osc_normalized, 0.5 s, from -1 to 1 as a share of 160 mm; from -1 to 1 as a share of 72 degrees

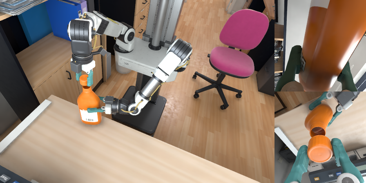R 576 -112 1033, 9 -1 -100, 13 99 0, 37. L 566 -101 877, 37 -93 0, 93 37 0, 61. Camera 964 212 1512, -65 -18 -73, -38 92 11

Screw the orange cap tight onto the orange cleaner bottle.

[-0.031, -0.005, -0.145, 0.000, 0.000, 0.000, 0.23, -0.001, -0.002, -0.001, 0.000, 0.000, 0.000, -0.58]
